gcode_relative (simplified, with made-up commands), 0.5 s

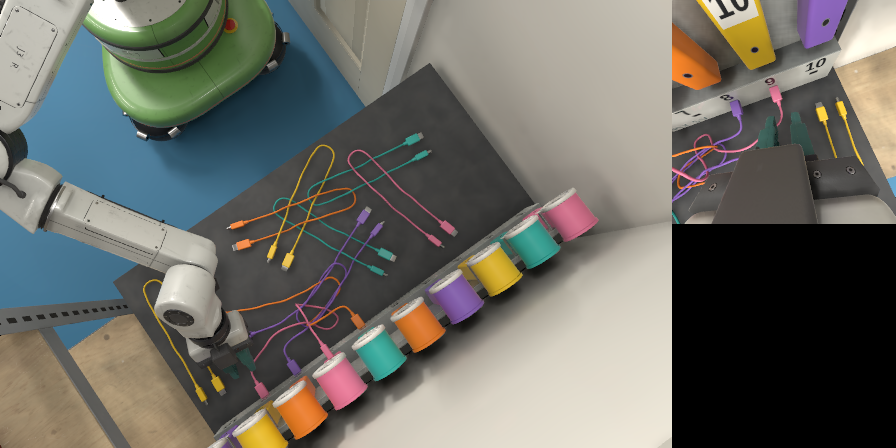R 903 -270 71, 60 -11 -79, -18 -98 0, 21. Base. Camera 877 -49 1124, -8 6 -100, 58 81 0

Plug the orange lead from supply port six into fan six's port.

G91 G1 X-17.1 Y2.1 Z-1.4 A0.4 B1.2 C-19.8 S21.3
